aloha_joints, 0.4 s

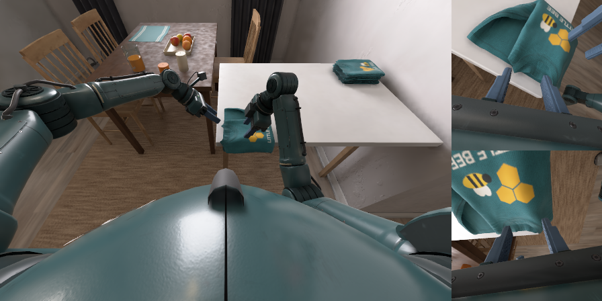R joints 31 -6 -10 96 17 -113 -70, 506 -79 863, 17 31 -94, -98 3 -17, 49. L joints 79 27 -97 65 125 -50 -50, 578 43 858, 5 -68 -74, -95 -26 17, 49. Torso joints 368. Base. Head 0 54. Camera 102 0 1286, 58 0 -81, 0 -100 0
[1.380, 0.469, -1.685, 1.135, 2.187, -0.878, -0.878, 0.45, 0.544, -0.103, -0.175, 1.679, 0.297, -1.973, -1.214, 0.45, 0.368, 0.000, 0.000, 0.000, 0.001, 0.948]

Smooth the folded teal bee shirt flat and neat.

[1.397, 0.299, -1.668, 0.847, 2.155, -1.056, -1.151, 0.41, 0.677, -0.099, -0.157, 1.433, 0.446, -1.972, -1.192, 0.42, 0.367, 0.000, 0.000, 0.000, 0.001, 0.948]
